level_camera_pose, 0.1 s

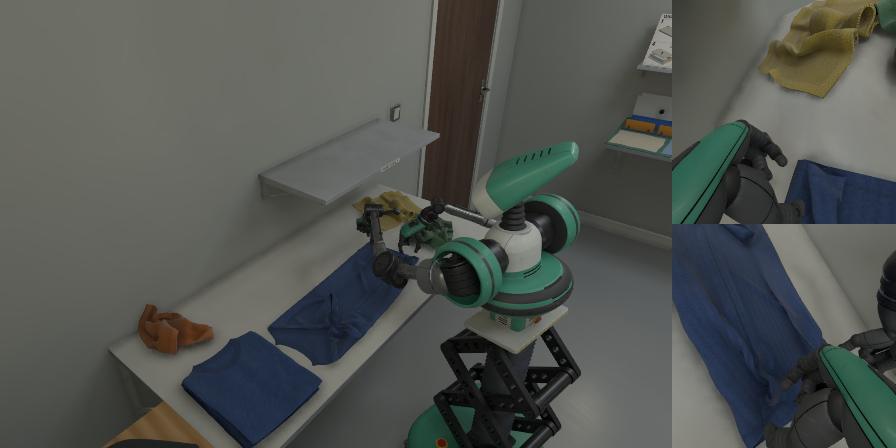R 274 1117 1579, 1 100 0, -100 1 -8, 26, tips 15 19 124, 15 76 125, 6 44 74, -10 40 66, -21 39 59. L 122 1116 1677, 0 100 0, 18 0 -98, 26, tips 15 -19 124, 15 -75 125, 6 -44 74, -10 -40 66, -21 -39 59. Base. Camera 1170, -1 53 85, 100 2 0
R569779645501600500400501492026t500500500i500500500m500500500r500500500l500500500 L531779669500600500518500402026t500500500i500500500m500500500r500500500l500500500 B500500500

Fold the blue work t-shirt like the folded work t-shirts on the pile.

R569782645500600500400500492026t500499500 L531781669500600500518500402025m500500499
